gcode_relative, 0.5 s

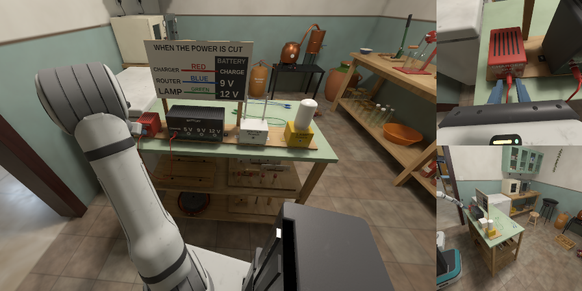R 476 -477 893, 12 -70 -71, -99 -16 -1, 28. Base. Head -75 40. Camera -54 68 1369, 20 -74 -64, -97 -26 0

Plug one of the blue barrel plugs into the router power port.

G91 G1 X-12.4 Y51.7 Z74.4 A3.0 B1.8 C10.1 S30.7
